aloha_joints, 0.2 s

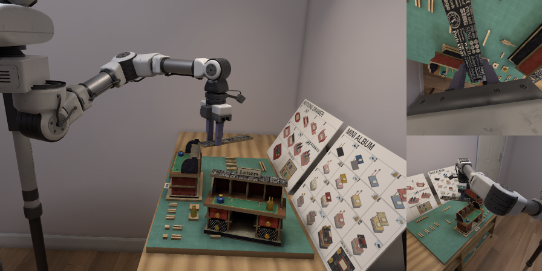R joints -57 111 85 99 68 91 -67, 736 37 197, 0 0 -100, 39 -92 0, 39. Torso joints 609. Base. Camera 544 -921 506, 15 94 -29, 99 -15 3
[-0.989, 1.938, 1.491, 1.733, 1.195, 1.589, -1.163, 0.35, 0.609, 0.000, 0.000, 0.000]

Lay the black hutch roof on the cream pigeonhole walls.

[-1.002, 1.919, 1.442, 1.762, 1.203, 1.627, -1.361, 0.00, 0.611, 0.000, 0.000, 0.000]
